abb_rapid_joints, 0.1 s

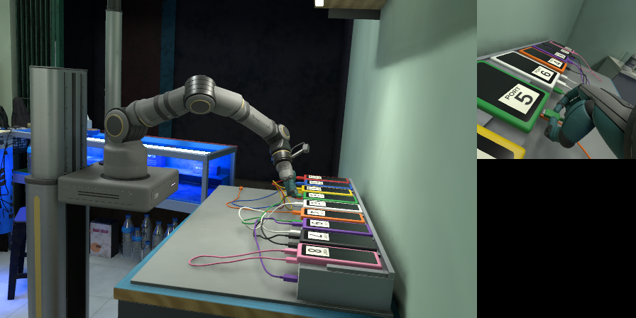R joints 17 62 55 83 88 -86 -19, 584 44 924, 39 -3 -92, -7 -100 0, 3, tips 14 27 90, 16 48 92, 5 38 54. Torso joints 587. Base. Camera 612 -1247 1250, -16 97 -17, 98 17 6
MoveAbsJ [16.9,62.1,55.2,83.4,88.1,-86.1,-18.8], vmax, fine, tool0;
g_MoveTo 3.2;
Set_thumb [14.4,27.4,90.4];
Set_index [15.5,48.5,92.4];
Set_middle [5.3,37.8,53.8];
Set_torso [586.7];
Set_base [0.0,0.0,0.0];

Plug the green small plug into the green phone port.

MoveAbsJ [16.3,62.7,54.9,81.8,87.9,-86.1,-19.6], vmax, fine, tool0;
g_MoveTo 0.0;
Set_thumb [15.3,30.6,89.2];
Set_index [16.1,44.5,90.3];
Set_middle [5.3,37.8,53.5];
Set_base [0.1,0.0,0.0];
